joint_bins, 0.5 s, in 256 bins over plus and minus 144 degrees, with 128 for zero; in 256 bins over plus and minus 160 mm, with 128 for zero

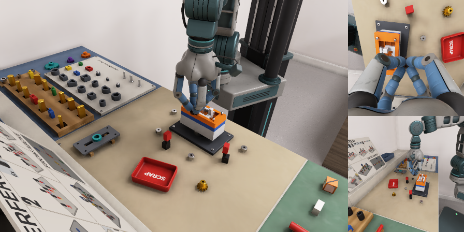R joints -45 1 2 104 0 75 63, 411 344 136, -1 -1 -100, 95 -32 -1, 9, tips 0 -14 157, 14 0 157, 0 15 158, -15 0 157. Torso joints 518. Base. Camera 740 841 537, -38 -71 -60, -89 45 3

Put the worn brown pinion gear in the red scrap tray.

132 126 151 104 129 130 114 0 128 128 128 128 128 128 128 128 128 128 128 128 128 128 128 128
